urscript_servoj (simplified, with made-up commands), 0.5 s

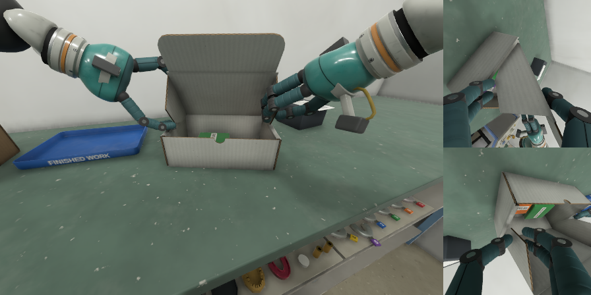R joints 47 56 -39 128 -138 64 149, 492 -107 972, 64 43 -64, -33 90 28, 14, tips 0 -16 145, 12 16 147, -12 15 146. L joints 50 62 -41 108 -89 40 -5, 519 102 986, 40 -75 -52, 47 -32 82, 78, tips 0 49 146, 12 -44 146, -12 -48 147. Torso joints 482. Base. Head 0 30. Camera 198 0 1062, 87 0 -50, 0 -100 0
right: servoj([0.8220, 0.9770, -0.6758, 2.2262, -2.4031, 1.1215, 2.6080])
right: rq_move(226)
right: set_thumb([0.000, -0.016, 0.145])
right: set_index([0.012, 0.016, 0.147])
right: set_middle([-0.012, 0.015, 0.146])
left: servoj([0.8759, 1.0806, -0.7077, 1.8896, -1.5582, 0.6955, -0.0815])
left: rq_move(97)
left: set_thumb([0.000, 0.049, 0.146])
left: set_index([0.012, -0.044, 0.146])
left: set_middle([-0.012, -0.048, 0.147])
set_torso([0.482])
set_base([0.000, 0.000, 0.0000])
set_head([0.0035, 0.5232])

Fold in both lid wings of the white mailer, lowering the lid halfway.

right: servoj([0.8252, 1.0051, -0.6492, 2.2493, -2.3339, 1.1136, 2.5931])
right: rq_move(218)
right: set_thumb([0.000, -0.018, 0.146])
right: set_index([0.012, 0.018, 0.147])
right: set_middle([-0.012, 0.017, 0.146])
left: servoj([0.8719, 1.0786, -0.7079, 1.8876, -1.5569, 0.6923, -0.0869])
left: rq_move(88)
left: set_thumb([0.000, 0.048, 0.145])
left: set_index([0.012, -0.056, 0.146])
left: set_middle([-0.012, -0.047, 0.147])
